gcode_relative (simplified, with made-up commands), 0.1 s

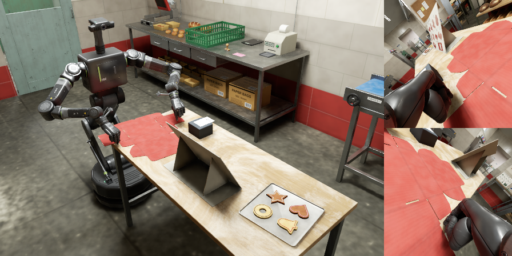R 501 -200 834, 4 1 -100, 93 37 4, 0, tips 21 44 80, 17 50 125, 6 43 74, -10 40 67, -22 39 60. L 561 223 867, 16 -6 -99, -94 31 -17, 0, tips 21 -44 81, 17 -47 124, 6 -44 75, -10 -40 66, -22 -39 60. Base. Camera 2104 -836 1879, -69 53 -50, 62 78 -4

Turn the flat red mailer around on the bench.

T1 G91 G1 X1.9 Y0.9 Z0.1 A0.0 B-0.4 C0.0 S0.0
T1 M100 (index) 0.7 -1.4 -0.4
T2 G91 G1 X1.6 Y-0.1 Z-6.4 A0.0 B-0.3 C0.2 S0.0
